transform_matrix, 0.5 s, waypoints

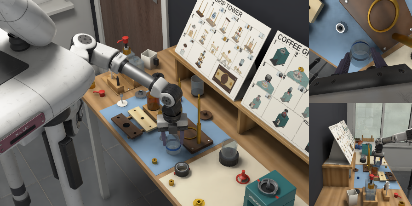R 629 -128 49, 0 0 -100, 65 -76 0, 55. Camera -439 -973 1329, 59 51 -62, 62 -78 -5
matrix: 0.760 0.650 0.002 0.629 0.650 -0.760 0.003 -0.128 0.003 -0.001 -1.000 0.049; gripper: 0.055

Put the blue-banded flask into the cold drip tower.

matrix: 0.549 0.836 0.013 0.661 0.836 -0.549 0.000 -0.115 0.007 0.011 -1.000 0.111; gripper: 0.050
